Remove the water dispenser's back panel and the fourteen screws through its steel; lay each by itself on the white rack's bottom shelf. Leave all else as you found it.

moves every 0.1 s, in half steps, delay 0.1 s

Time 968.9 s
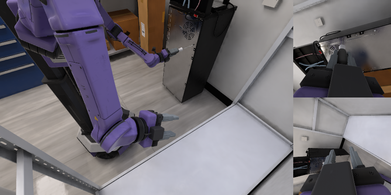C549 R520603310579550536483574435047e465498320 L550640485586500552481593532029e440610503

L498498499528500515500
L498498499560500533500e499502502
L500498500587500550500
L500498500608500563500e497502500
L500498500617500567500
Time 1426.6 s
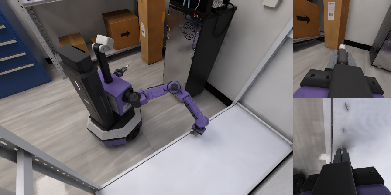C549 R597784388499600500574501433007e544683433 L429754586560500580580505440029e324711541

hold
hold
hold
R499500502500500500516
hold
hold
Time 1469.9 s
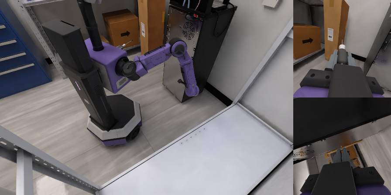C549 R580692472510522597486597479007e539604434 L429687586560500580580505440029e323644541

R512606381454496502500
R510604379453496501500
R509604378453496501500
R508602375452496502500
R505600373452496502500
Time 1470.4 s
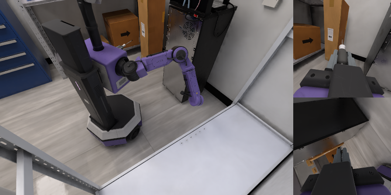C549 R583713448507551586487586450007e543614434 L429687586560500580580505440029e323644541

R502598374452496502500
R501598372453496501500
R500596370453496501500
R497594367452496502500
R495592366450496501500e503568482
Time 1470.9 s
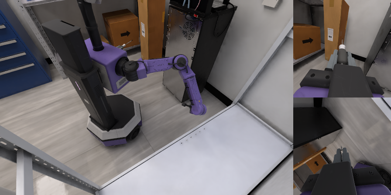C549 R583732423504576565488565425007e545628432 L429687586560500580580505440029e323644541

R493590367450496501500
R493590367450496501500
R491588365450496501500
R491586363450496501500
R491586363451496499500
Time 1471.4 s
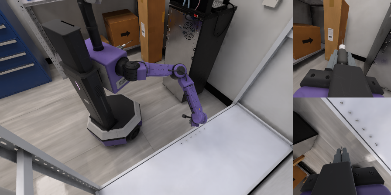C549 R582750396501593537490537408007e545643428 L429687586560500580580505440029e323644541

R489586364451496499500
R490588370453496501500
R492598388458496500500
R494608412468498499500
R496608448480498498500
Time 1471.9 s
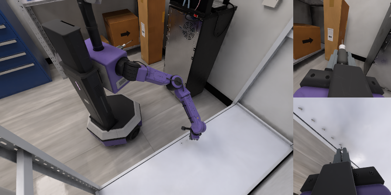C549 R581768371499600507493507400007e541660421 L429687586560500580580505440029e323644541

R497598473
R499578492
R498558499
R499536502
hold
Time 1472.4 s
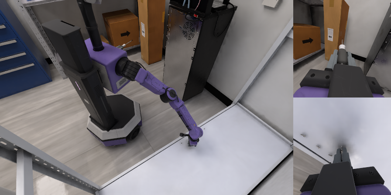C549 R580785366500600500494500400007e531676408 L429687586560500580580505440029e323644541

hold
hold
hold
hold
R500500500500500500516
hold
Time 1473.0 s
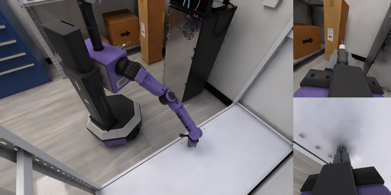C549 R580786366500600500494500400007e529677405 L429687586560500580580505440029e323645541

hold
hold
R502480501
R500446503502500501500
R502412511504502501500
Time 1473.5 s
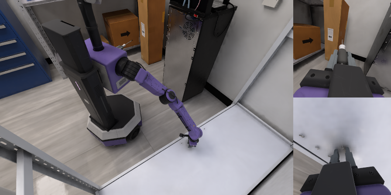C549 R580785366500600500494500400023e529677405 L429687586560500580580505440029e323645541

R504390535514504501500e567404578
R506384563526504501500e560392568
R509388593538506502500e549394552
R513394613545506503500e538402537
R517398623549508503500
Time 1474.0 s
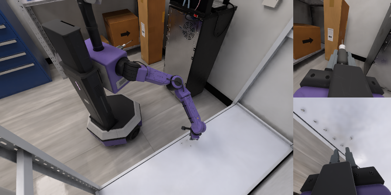C549 R582764376500599514491514401023e541660420 L429687586560500580580505440029e323645541

R519398627552508503500
R519398627552508503500
R518396629553506501500
R519396627553506501500
R518394626555506503500
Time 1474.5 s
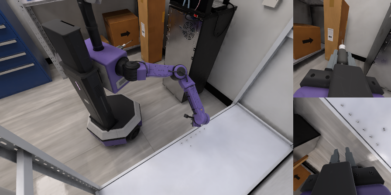C549 R585744401501589546486546412023e546643426 L429687586560500580580505440029e324645541

R516392625555508503500
R514390624554508504500
R510388623552508503500e498426503
R508388622553506501500
R507386621553506501500
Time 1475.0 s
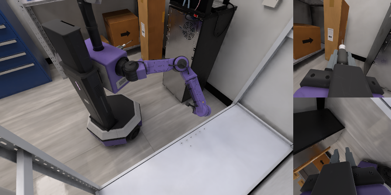C549 R588723425503567574481573434023e546628428 L429687586560500580580505440029e323645541

R504384618553506501500
R502382617550506502500
R501380614550506502500
R498380612550506502500
R497380611550508502500
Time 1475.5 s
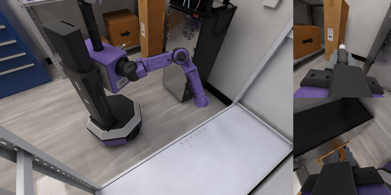C549 R588701448507539592478590463023e544615430 L429687586560500580580505440029e323645541

R493378609550508502500
R492378607549508501500
R490378603549506501500
R490378603549506501500
R488378602549506501500
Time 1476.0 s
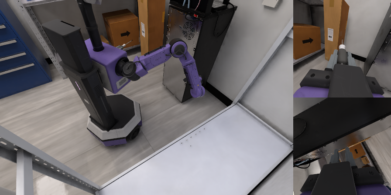C549 R587677470512507599476597496023e539603431 L429687586560500580580505440029e323645541

R489378601549506501500
R488378599548506502500
R488382595546506501500
R490392586542506500500
R490410572536506501500
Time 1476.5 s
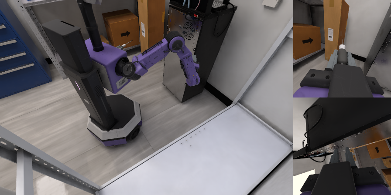C549 R584653490516475595475593528023e535594433 L429687586560500580580505440029e323645541

R493440547524504500500
R497468525
hold
hold
hold
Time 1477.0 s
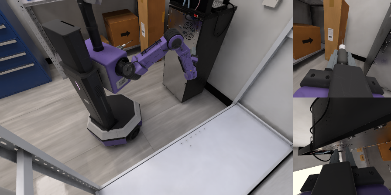C549 R584643498518463591476588541023e533592434 L429687586560500580580505440029e323645541

hold
R505490528
R510480551
R512474563
R510478554
R506484536
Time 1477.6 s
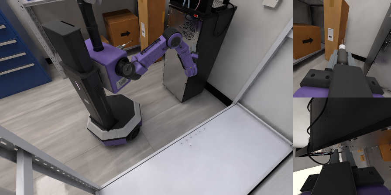C549 R585641504518462591476588541023e531591438 L429687586560500580580505440029e323645541

R504490522
hold
R501498506
hold
hold
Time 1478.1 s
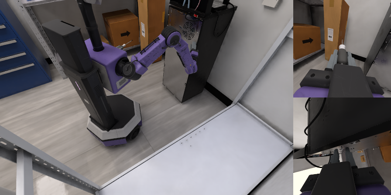C549 R585639509518462591476588541023e530591440 L429687586560500580580505440029e323645541

hold
R500500500500500500477
hold
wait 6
R498500499
R495500496
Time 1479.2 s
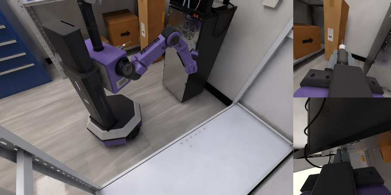C549 R585639509518463591476588541007e530591441 L429687586560500580580505440029e323645541

R494500495
hold
hold
hold
hold
R487498493
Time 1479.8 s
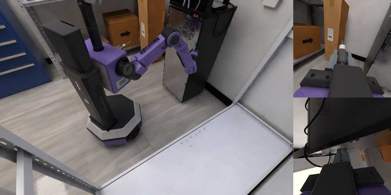C549 R585639508518463591476588541007e530591440 L429687586560500580580505440029e323645541

R473500483
R457512464497498500500
R451528445491498499500
R467556427481494496500
R488584415470492493500
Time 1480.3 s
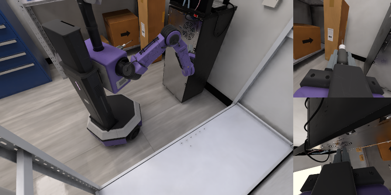C549 R578641502518465592476589539007e529588437 L429687586560500580580505440029e323645541

R505606407463488493500
R516616403460488494500
R518618402457488494500
R520618401457490494500
R520620401456490493500
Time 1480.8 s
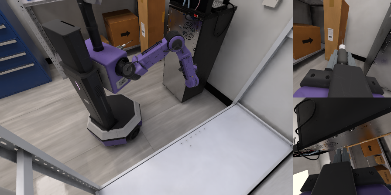C549 R580662484510488599478597514007e534593432 L429687586560500580580505440029e323645541

R518620400457490491500
R518620400457490491500
R519618398459490492500
R518618397457490494500
R514616394456490493500
